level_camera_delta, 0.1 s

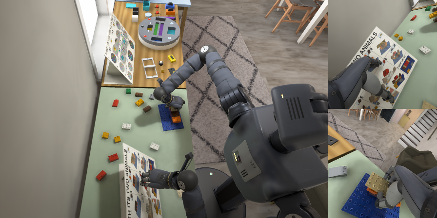R 147 1102 747, -1 100 8, 98 0 20, 27, tips 16 18 107, 16 75 108, 6 45 63, -10 42 56, -22 42 51. L 48 957 260, 0 100 0, 94 0 -34, 96, tips 15 12 123, 21 -106 124, 4 -106 125, -13 -107 122, -28 -104 102. Base. Camera 1159, 6 83 55, 100 -8 0

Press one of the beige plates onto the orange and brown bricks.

R500505500500500500485t500507499i501494498m500500501r500500500l500500500 B500500500
